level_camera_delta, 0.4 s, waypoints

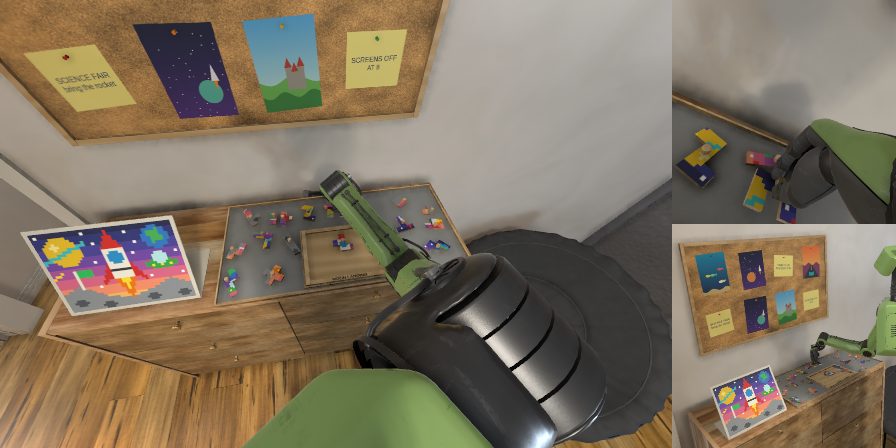R 1 640 579, 1 100 1, 13 -1 99, 5, tips 15 37 125, 24 56 126, 6 58 125, -10 40 63. Base. Head -40 52. Camera 712, 0 79 62, 100 0 0

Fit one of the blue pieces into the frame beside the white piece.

R475500435501484501495t501503499i499498499m500499499r500500500 B500500500 E501500
